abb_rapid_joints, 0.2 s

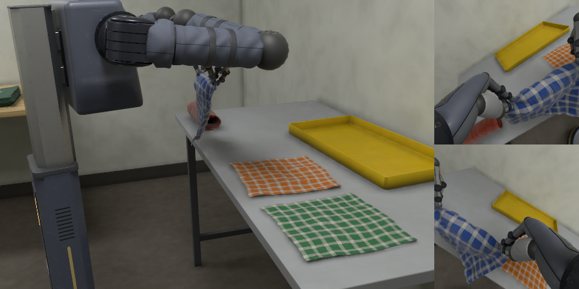R joints 82 13 -80 125 48 -105 111, 412 57 264, 2 22 -97, 100 -9 0, 0, tips 14 42 125, 23 44 124, 7 51 126, -10 43 56, -22 42 51. L joints 38 73 -28 129 77 -69 35, 449 250 264, -6 -21 -98, -96 28 -1, 0, tips 15 -39 124, 25 -51 126, 6 -51 124, -10 -43 56, -22 -41 51. Torso joints 732. Base. Camera -224 -1229 530, 42 85 -32, 89 -45 -4
T_ROB_R: MoveAbsJ [81.8,13.4,-79.7,125.3,48.4,-105.1,111.2], vmax, fine, tool0;
T_ROB_R: g_MoveTo 0.0;
T_ROB_R: Set_thumb [14.3,42.0,124.6];
T_ROB_R: Set_index [23.3,44.0,123.5];
T_ROB_R: Set_middle [6.5,51.4,125.8];
T_ROB_R: Set_ring [-9.7,43.3,55.6];
T_ROB_R: Set_little [-22.0,41.7,51.0];
T_ROB_L: MoveAbsJ [38.1,73.4,-27.9,128.6,76.6,-69.1,35.4], vmax, fine, tool0;
T_ROB_L: g_MoveTo 0.0;
T_ROB_L: Set_thumb [15.2,-39.4,124.5];
T_ROB_L: Set_index [24.5,-50.5,125.8];
T_ROB_L: Set_middle [6.3,-50.9,123.6];
T_ROB_L: Set_ring [-10.1,-43.3,55.6];
T_ROB_L: Set_little [-21.8,-41.4,50.7];
Set_torso [732.2];
Set_base [0.0,0.0,0.0];

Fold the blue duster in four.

T_ROB_R: MoveAbsJ [82.4,13.4,-79.9,125.2,49.1,-104.7,111.4], vmax, fine, tool0;
T_ROB_R: Set_thumb [20.8,82.9,100.1];
T_ROB_R: Set_index [16.1,28.3,114.6];
T_ROB_R: Set_middle [3.6,30.3,111.9];
T_ROB_R: Set_ring [-9.8,43.6,55.5];
T_ROB_R: Set_little [-21.4,40.9,51.2];
T_ROB_L: MoveAbsJ [38.1,73.4,-27.8,128.4,77.0,-69.2,35.2], vmax, fine, tool0;
T_ROB_L: g_MoveTo 0.4;
T_ROB_L: Set_thumb [20.9,-80.1,100.3];
T_ROB_L: Set_index [16.6,-28.9,114.6];
T_ROB_L: Set_middle [4.4,-34.5,114.2];
T_ROB_L: Set_ring [-10.2,-43.6,55.4];
T_ROB_L: Set_little [-21.4,-41.4,50.7];
